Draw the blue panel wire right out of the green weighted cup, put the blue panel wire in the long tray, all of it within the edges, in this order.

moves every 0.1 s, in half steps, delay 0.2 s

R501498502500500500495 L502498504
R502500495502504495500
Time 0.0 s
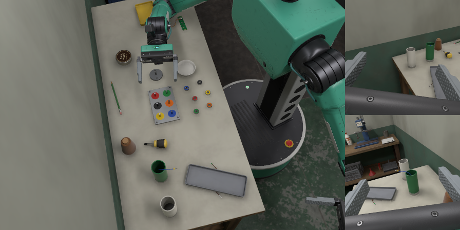C563 R472739406502511401400500498110e474786538 L576736290401507513514527595110e646797348

R504504482504510486495
R508508469508516480500 L501498502
R508512460510522477495
R499500503500500500500
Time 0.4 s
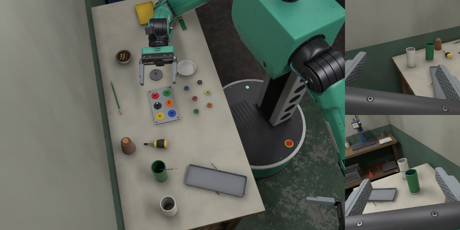C563 R472740403497514401400508504100e475789531 L576736290401507513514527595110e646796348

hold
hold
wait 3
R500492504 L500492504
R500480504e500482500 L500480504e500482500
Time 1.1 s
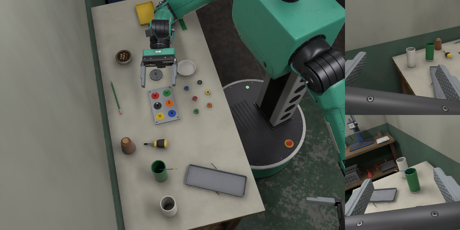C563 R472741402497514401400508504095e475789531 L576737290401507513514527595110e646797348

R502466504e501466502 L501466502e498466501
R504454503e500456500 L504454503e499456498
R502446504e495454494 L502446504e502454495
R501450502e495456496 L501448502e502454495
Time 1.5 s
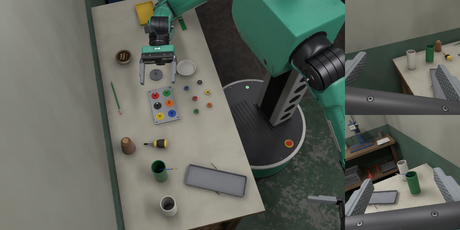C563 R472732403497514401400508504095e475783531 L576729290401507513514527595110e646790348

R499456503e499458498 L501454502e501458497
R499458503e500460500 L502456504e500460500
R502460504e501460502 L500458504e498460501
R502460504e501460502 L500460504e498460501
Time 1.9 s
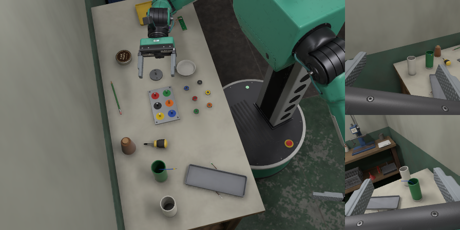C563 R472724402497514401400508504095e474773530 L576720290401507513514527595110e646781347

R502458504e500458500 L502458504e500460500
R501458502e500458500 L501456502e500458500
R501462502e504460503 L501462502e499460503
R500474504e507468505 L502474504e498468505
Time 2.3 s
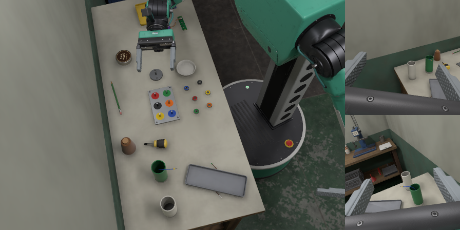C563 R472715402497514401400508504095e474764530 L576711290401507513514527595110e646772347

R500488504e505484504 L502488504
hold
hold
hold
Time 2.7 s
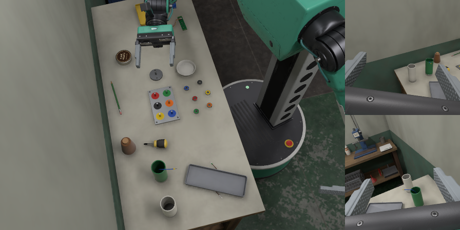C563 R472712403497514401400508504095e476760531 L576708290401507513514527595110e646768348

hold
R504508491503508492496
R506520477507514483491
R508528464508520477500
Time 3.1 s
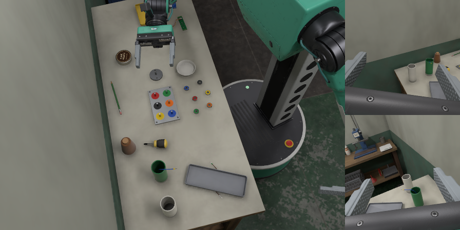C563 R472713402495515401401511507091e476762529 L576708290401507513514527595110e646768348

R508532460511522474496
R508534460510524472500
R507532462510524472495 L500496504
R509534461511524474500
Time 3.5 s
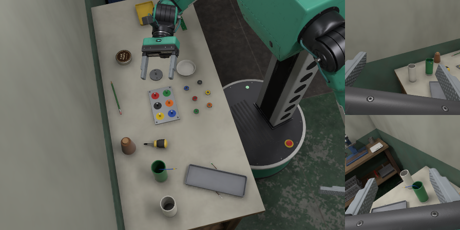C563 R474720393484524404407528523082e482770513 L576708289401507513514527595110e646768348

R509534461513524473496
R509534461512522471500
R509534461510522472495
R510534463511524474500
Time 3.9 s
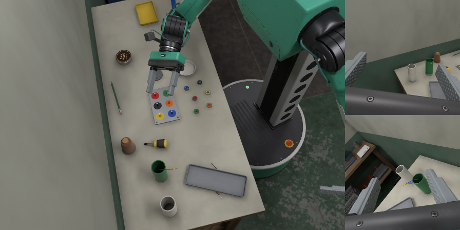C563 R475728383474537411420544541073e490774497 L576708290401507513514527595110e646768348

R512534462511524474496e505490445
R512534462511522474500e456462469
R508534464511524474496e440450475
R508534464511524474500e457454466
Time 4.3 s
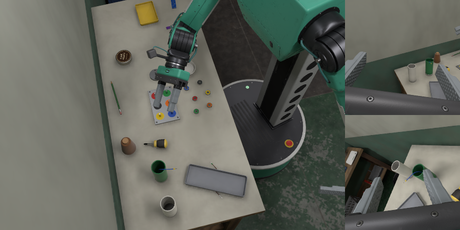C563 R477736374468550419439555557064e490772486 L576708289401507513514527595110e646768348

R512534462510522472495e481466456
R514534463512522471500e500476448
R514532463512522471496e508482446
R513534464510522472500e501474450
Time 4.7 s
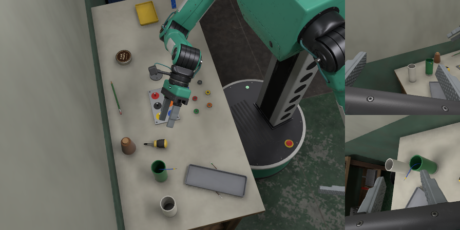C563 R479744365467563430463560571055e485765478 L576708290401507513514527595110e646768348

R511534465511522474495e488466456
R511536465511522474500e483458459
R513536464510524472496e485456458
R511538465510524472500e486458460
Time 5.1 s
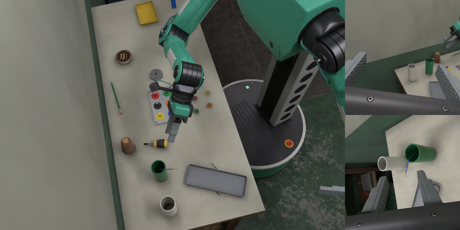C563 R482752356470575441488559580046e483758468 L576708290401507513514527595110e646768348

R509540466511522474495e488458461
R504544469509520475500e489460467
R502544474508520476496e490462473
R500538482508516480500e490468481
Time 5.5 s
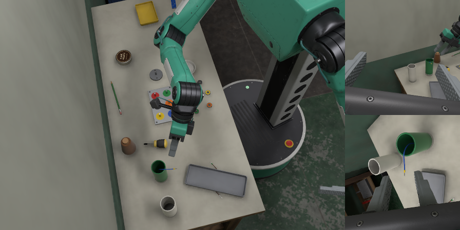C563 R483762348477585452514552584037e481749460 L576708289401507513514527595110e646768348

R497528490504510486500e490474485
R498514496e495486494
Re498494496
R502498504500500500500
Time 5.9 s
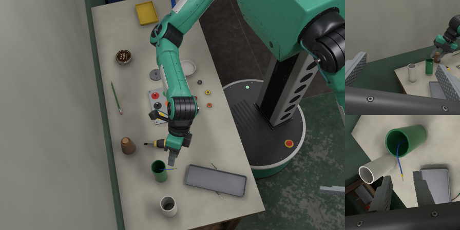C563 R483768345482588457527547584033e479744458 L576708290401507513514527595110e646768348

hold
R500500500500498500497
R497510495502492504500
R495522487503488505497
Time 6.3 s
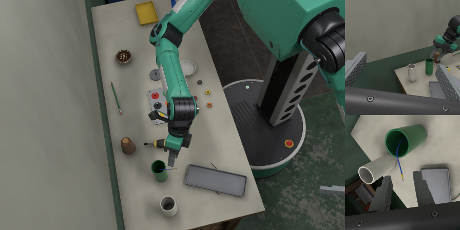C563 R483769345482589457526546585030e478744457 L576708290401507513514527595110e646768348

R495528482503488505500
R495530482502490504497
R495528487
R496522493
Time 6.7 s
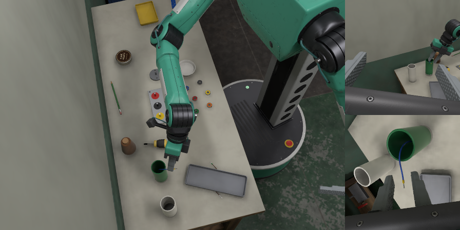C563 R481775341483589458517545588024e480743455 L576708290401507513514527595110e646768348

R499510498
hold
hold
R501498502499500503476
